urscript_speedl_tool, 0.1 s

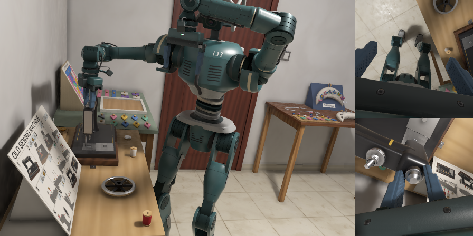R -325 389 1209, 0 100 0, 77 0 -64, 31. L 35 155 1006, 0 100 0, -89 0 46, 110. Base. Camera 641, 4 32 95, 99 -13 0

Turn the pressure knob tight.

speedl(in_tool([0.000, 0.000, 0.000, -0.01, 0.01, -2.11]), a=5) # right
rq_move(184) # right
speedl(in_tool([0.000, 0.000, 0.000, 0.00, 0.00, 0.00]), a=5) # left
rq_move(0) # left
set_base([0.000, 0.000, 0.00])
